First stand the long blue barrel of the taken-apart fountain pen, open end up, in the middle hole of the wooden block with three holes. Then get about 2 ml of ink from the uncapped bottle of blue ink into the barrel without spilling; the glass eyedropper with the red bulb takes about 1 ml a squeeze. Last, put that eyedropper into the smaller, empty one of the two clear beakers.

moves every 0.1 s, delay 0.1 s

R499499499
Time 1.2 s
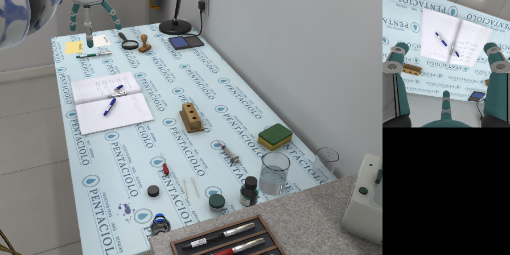C538 R425610507500600500491500600142t500418647i571541647m429541647e431535442

hold
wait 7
R500501499500503500500t500501500i499500500m501500500
R501511499499516502500t500512500i490494500m510494500e507499503
R501522499497532503500e506510507
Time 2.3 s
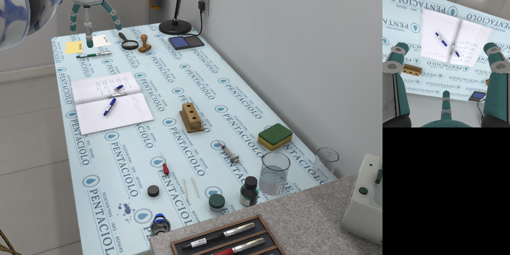C538 R425611507499600499497501600140t500422647i567539647m433539647e431536442

R503529499496545504500t500510499i491495499m509495499
R502533499495552504500t500507499i491495499m509495499
R503532499495556502500t500506500i490495500m510494500
R502532498494557501500t500505500i490494500m510494500
R503530497494558499500t500506500i489494500m511494500
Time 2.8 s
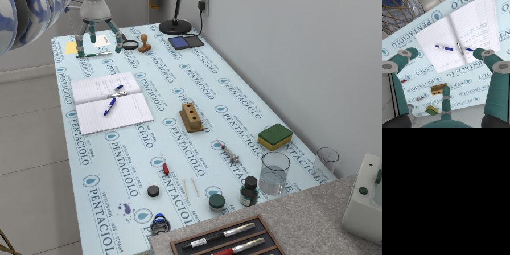C538 R426625507492600495570510571105t500436647i551530647m449529647e430550445

R503527498494558498500t500507500i490494500m510494500
R502527498495558498500t500508500i490494499m510494499
R502526499496558497500t500509500i490494495m510494495
R502527499496558496500t500509500i490494491m510494491
R501527499497558495500t500509500i488493488m512493488
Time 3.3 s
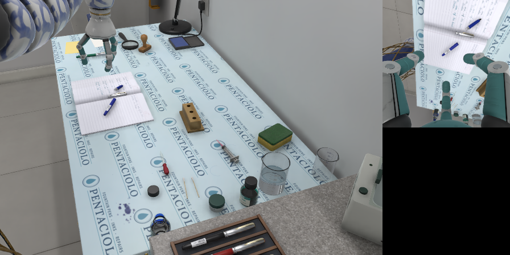C538 R428638507490599495599509487071t500449646i534520642m466520642e428561445

R500529498499557495500t500512495i490494491m510494491
R501531497501557494500t500512491i495497495m505497495
R501534498503556494500t500512488i498499498m502499498
R501536498505553494500t500512491i497498500m503499500
R500538498506542495500t500509495
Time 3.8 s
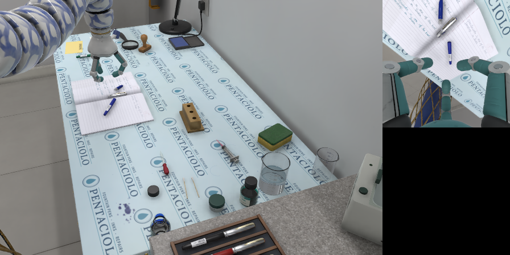C538 R429653507497600503552504415043t500468634i525514633m475514633e422576440

R499535498505530496500t500500503i497498499m503498499
R500523500504516497500t500493504i499500500m501499500
R500511499502507499500t500499499
R500503499t500503496
Rt500505497
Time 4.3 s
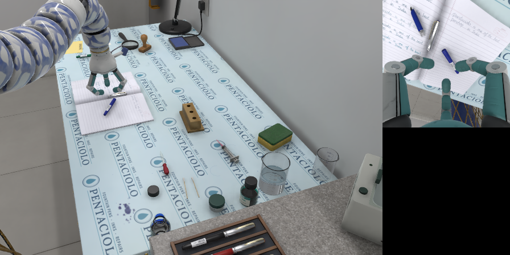C538 R429662507502600507527507404039t500470634i523513633m477513633e419583436

Rt500504499
hold
hold
R499499499
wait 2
R500499499
hold
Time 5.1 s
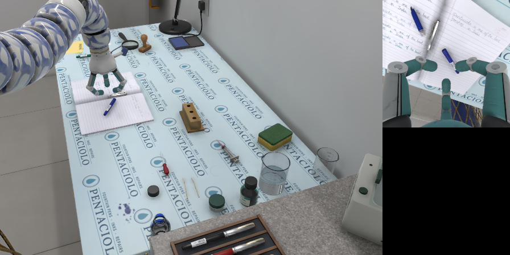C538 R429662507502600508527507404037t500474633i523514633m477513633e419584436

hold
R500508499
R500516500
R500524501
R500526501500501500500
R501524501
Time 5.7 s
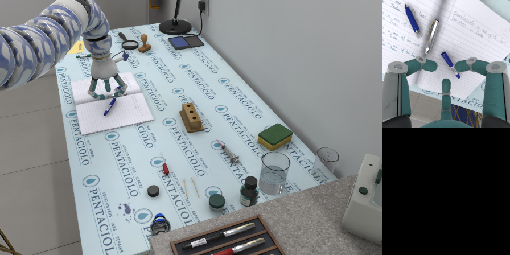C538 R429670507502600507527506404037t500474633i523514633m477513633e420584438

R501520501
R500515501
R499512499
R499506500
hold
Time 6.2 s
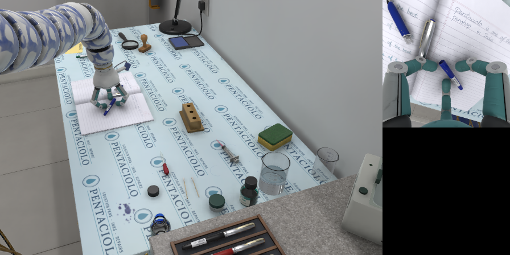C538 R429677508502600507527507404037t500474633i523514633m477513633e422582441

hold
hold
Rt500504500i496497500m505497500
hold
Rt500504500i495497500m505497500
Rt500503500i495497500m505497500
